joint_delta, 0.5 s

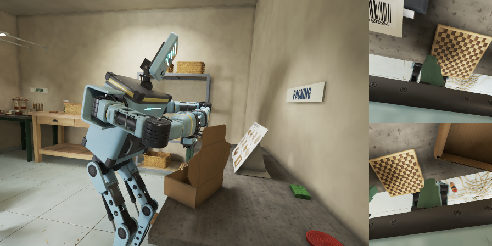R joints 103 16 -85 110 -101 95 -99, 395 -8 87, -1 0 -100, 21 -98 0, 0. L joints 118 37 -109 129 80 -75 104, 364 135 55, 1 0 -100, 20 -98 0, 0. Torso joints 411. Base. Camera 713 -861 391, -38 92 -12, 92 38 5

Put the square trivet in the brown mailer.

R474498475489464475494500 L513537485522498507494500 B500500500
